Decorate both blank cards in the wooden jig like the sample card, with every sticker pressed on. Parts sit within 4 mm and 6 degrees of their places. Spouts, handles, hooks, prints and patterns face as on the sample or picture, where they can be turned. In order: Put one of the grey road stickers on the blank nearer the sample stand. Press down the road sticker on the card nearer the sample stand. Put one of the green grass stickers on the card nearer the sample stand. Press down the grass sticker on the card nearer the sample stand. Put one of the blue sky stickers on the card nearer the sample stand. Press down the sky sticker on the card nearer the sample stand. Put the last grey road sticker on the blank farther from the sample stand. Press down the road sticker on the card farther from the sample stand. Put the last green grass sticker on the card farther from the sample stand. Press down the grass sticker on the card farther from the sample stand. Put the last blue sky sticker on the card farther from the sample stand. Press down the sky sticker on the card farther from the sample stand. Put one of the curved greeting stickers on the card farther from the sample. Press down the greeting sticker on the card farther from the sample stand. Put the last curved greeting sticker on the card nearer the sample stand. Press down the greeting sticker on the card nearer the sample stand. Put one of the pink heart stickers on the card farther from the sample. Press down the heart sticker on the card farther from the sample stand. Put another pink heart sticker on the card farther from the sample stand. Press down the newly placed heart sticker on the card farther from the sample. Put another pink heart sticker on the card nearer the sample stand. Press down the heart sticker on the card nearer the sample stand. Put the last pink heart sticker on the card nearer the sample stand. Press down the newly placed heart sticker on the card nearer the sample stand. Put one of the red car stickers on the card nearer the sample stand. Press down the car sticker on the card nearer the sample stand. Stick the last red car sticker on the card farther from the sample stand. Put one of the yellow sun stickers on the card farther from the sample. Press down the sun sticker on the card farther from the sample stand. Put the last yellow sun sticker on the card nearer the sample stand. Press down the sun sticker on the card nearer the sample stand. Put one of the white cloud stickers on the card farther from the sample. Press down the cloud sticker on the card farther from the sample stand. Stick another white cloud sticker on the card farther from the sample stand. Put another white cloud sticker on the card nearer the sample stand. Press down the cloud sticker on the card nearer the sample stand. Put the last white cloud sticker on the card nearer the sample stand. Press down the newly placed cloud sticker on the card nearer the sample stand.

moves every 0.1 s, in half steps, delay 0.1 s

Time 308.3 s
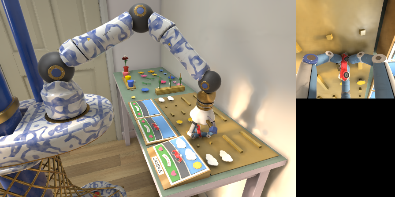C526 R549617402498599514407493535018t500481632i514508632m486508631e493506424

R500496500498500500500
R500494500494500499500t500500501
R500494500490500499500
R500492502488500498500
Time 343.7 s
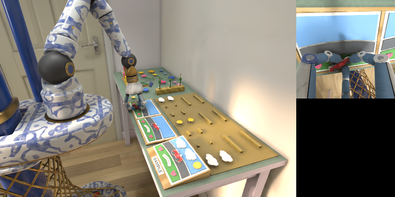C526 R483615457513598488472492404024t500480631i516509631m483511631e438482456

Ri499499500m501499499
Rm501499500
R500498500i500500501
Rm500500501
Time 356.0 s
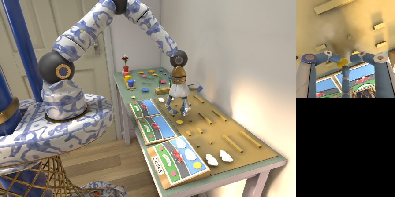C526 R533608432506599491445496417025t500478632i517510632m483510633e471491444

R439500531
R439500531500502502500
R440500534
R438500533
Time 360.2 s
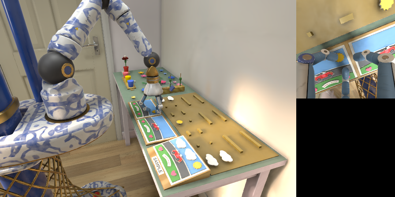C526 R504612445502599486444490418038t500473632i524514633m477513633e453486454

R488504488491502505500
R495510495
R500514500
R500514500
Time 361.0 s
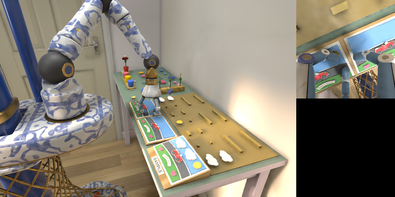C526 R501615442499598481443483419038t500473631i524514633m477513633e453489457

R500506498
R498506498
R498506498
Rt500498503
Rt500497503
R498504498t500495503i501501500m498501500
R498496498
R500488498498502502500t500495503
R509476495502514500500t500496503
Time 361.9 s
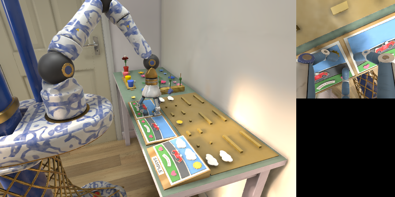C526 R501614442499598481443484419040t500472632i524514633m476514633e453489457

R518468490506526501500t500500499
R531474480510534499500t500502499
R545484472510536499500t500502498
R553494467510534499500
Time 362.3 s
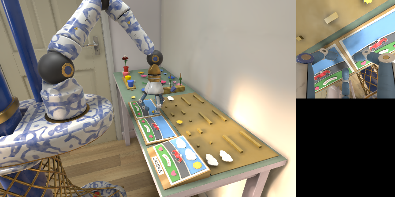C526 R505609440496599485431486429042t500470634i525515633m475514633e454486453

R555498468510534499500
R555500468508534499500
R554498465508534499500
R554500465510536499500
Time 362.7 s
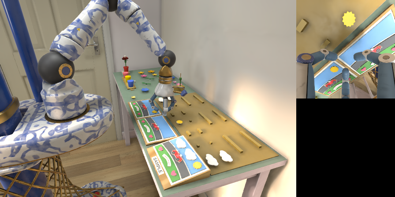C526 R516608434493600493416491447042t500471633i525515633m475514633e464488449

R553504467510536499500
R547510471510534499500
R538514477508534497500
R524516485508530497500
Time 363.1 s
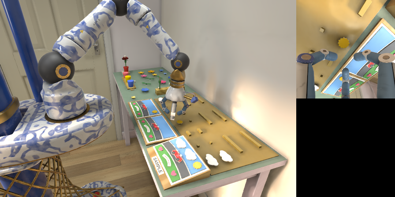C526 R527609428492600502405493470042t500471633i525515633m475514633e474493443

R513518494506524499500
R504512499504514499500
hold
hold
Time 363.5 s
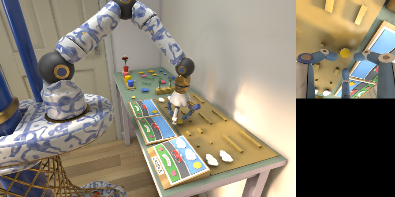C526 R531613426494600508401495487042t500471633i525515633m475514633e478495441

R500500500500500500500
hold
R500506500
R500512500502500502500
R502512500
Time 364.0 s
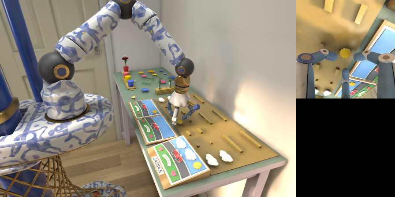C526 R530613426494600508401495487042t500471633i525515633m475514633e478495441

R502508500
R500504502
hold
hold
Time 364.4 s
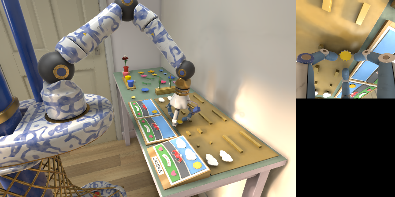C526 R531615426493599509401494487042t500471633i525515633m475514633e480497440

hold
Rt500506500i496497500m505497500
hold
Ri496497500
Rt500500499i498499499m502499499
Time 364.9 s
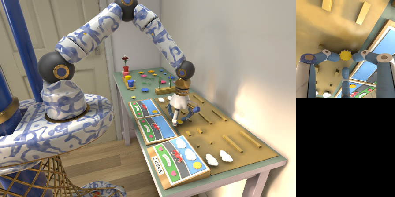C526 R531615426493599509401494487033t500476633i522512633m479512633e479497440

R498500500t500502498i496498497m504498497
Rt500501499i498499498m502499498
Ri498499499
Rt500501500
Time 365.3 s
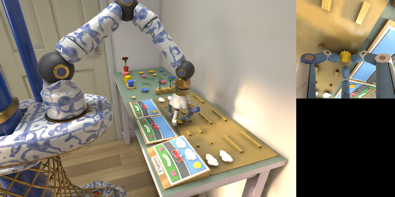C526 R530615426493599509401494487028t500477632i519511631m482511631e479497441

Rm501500501
hold
Rt500501500i499499500m501499500
Rm501499500
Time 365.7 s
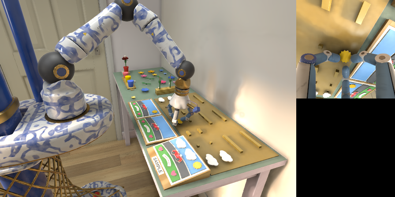C526 R530615426493599509401494487027t500477632i518511631m482511632e479497440

Rt500502500
R500498500t500501500
R500496500i500500501
R500492500m499501500
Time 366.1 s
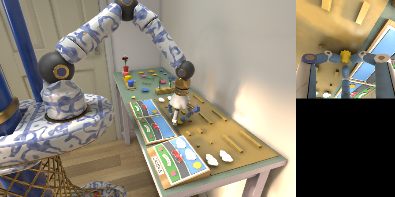C526 R530615426493599509401494487025t500479632i518510631m483510631e479497440

R500490500i501500501
R500486500t500499501m499501501
R500484500m499500501
R500488498i501501500
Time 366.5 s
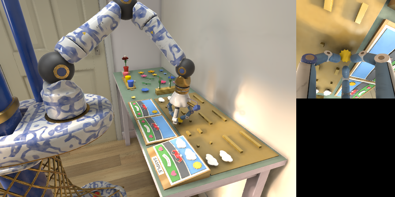C526 R530613426493599509401495487026t500478632i518510632m482511632e479495440

Rm499500500
hold
hold
Rt500502499i497498499m503498499
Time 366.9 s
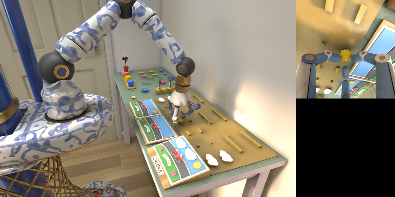C526 R531612426493599509401494487028t500478633i519511632m481511632e478495440

hold
Ri497498499
hold
Rt500501500
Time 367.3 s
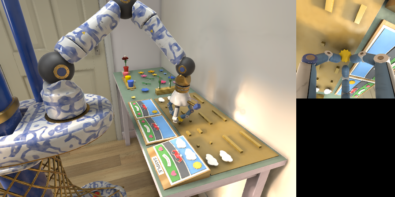C526 R530612426493599509401494487023t500479632i517510631m484509631e478495440

hold
hold
R493494491i500500501m500500501
R485490480
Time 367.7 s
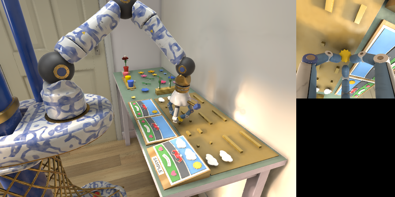C526 R530612426493599509401494487022t500480632i516510631m484509631e478495440

R475490466
R468494459500498500500
R467498453
R467500453
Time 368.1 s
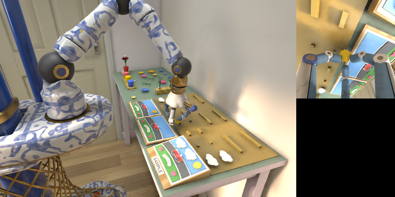C526 R525610419494599509401495486023t500480632i517510632m484509632e477491437

R467502453
R466504455
R473510464498498500500
R483514475
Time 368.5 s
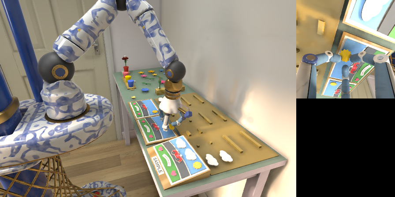C526 R518611409494599509401495486023t500480632i517510632m484509632e477487432

R492512489
R497504495500500500500
R500500500
hold
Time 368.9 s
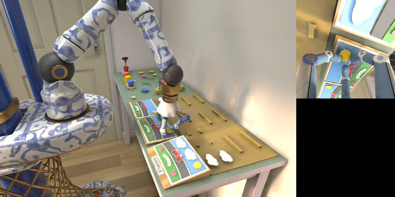C526 R516613406494599509401495485023t500480632i517510632m484509632e478488430

hold
R500506502500502500500
R500512502
R500514502
R500510500
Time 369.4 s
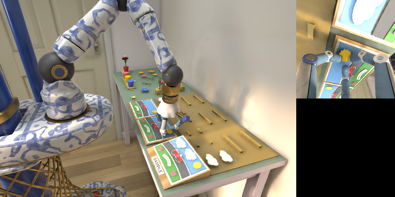C526 R517614407494599509401495486023t500480632i517510632m484509632e479488430

hold
R500502500
hold
Rt500499500i501500500m498501500
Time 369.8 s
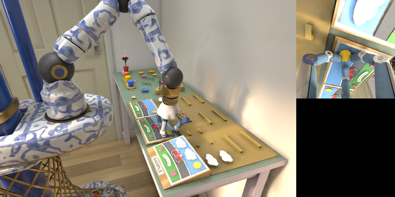C526 R517616407494599509401495486023t500480632i517510632m484509632e479489430

Rt500501500i500499500m500501500
Rt500499500i501501500m498501500
Rt500495500i505503500m495503500
Rt500492500i507504500m493504500
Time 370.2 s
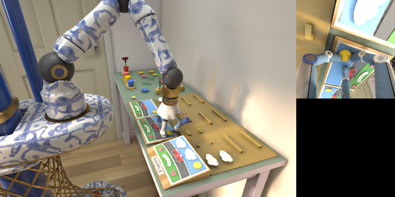C526 R517616407494599509401495486024t500480632i517510632m483510632e479489430

hold
hold
hold
hold
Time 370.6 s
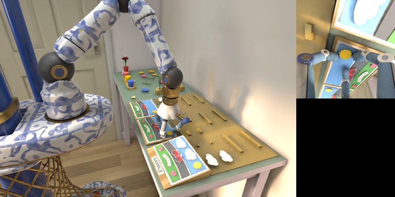C526 R517616407494599509401495486039t500472632i524513632m477513632e479489430

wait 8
R500492500
R500486500
R498486500
R498490500500500502500
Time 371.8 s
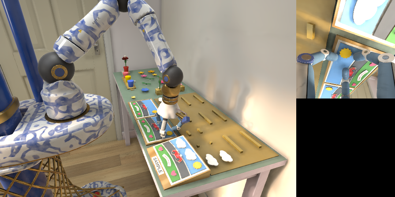C526 R517614407494599509401495486040t500472632i524514633m476514632e479488430

R491492495501500508500
R480492487500500512500
R474494482498500516500
R476496484498498516500
